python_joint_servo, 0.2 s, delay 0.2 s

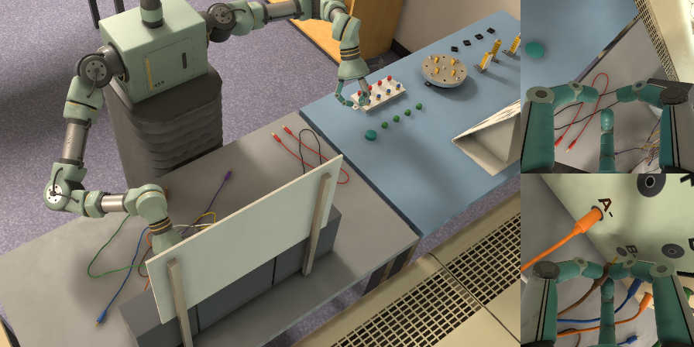R joints 43 41 -43 107 55 -94 136, 623 -273 911, 70 -4 -72, 30 -89 35, 10, tips 0 -15 132, 10 5 132, -11 7 132. L joints 62 81 -42 113 110 -94 -131, 491 448 1089, 55 -9 -83, 82 -12 56, 26, tips 0 21 133, 18 -10 133, -18 -11 133. Torso joints 381. Base. Camera 1300 -538 2317, -49 37 -79, 57 82 3
right.servo_j([0.747, 0.718, -0.759, 1.873, 0.951, -1.640, 2.381])
right.gripper.move(0.010)
right.move_thumb(0.000, -0.015, 0.132)
right.move_index(0.010, 0.005, 0.132)
right.move_middle(-0.011, 0.007, 0.132)
left.servo_j([1.080, 1.416, -0.733, 1.972, 1.914, -1.634, -2.278])
left.gripper.move(0.026)
left.move_thumb(0.000, 0.021, 0.133)
left.move_index(0.018, -0.010, 0.133)
left.move_middle(-0.018, -0.011, 0.133)
torso.move(0.381)
base.move(0.000, 0.000, 0.000)

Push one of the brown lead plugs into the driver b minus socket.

right.servo_j([0.754, 0.713, -0.760, 1.864, 0.956, -1.643, 2.378])
right.gripper.move(0.000)
right.move_thumb(0.000, -0.007, 0.126)
right.move_index(0.009, 0.005, 0.132)
right.move_middle(-0.005, -0.002, 0.125)
left.move_thumb(0.000, 0.021, 0.132)
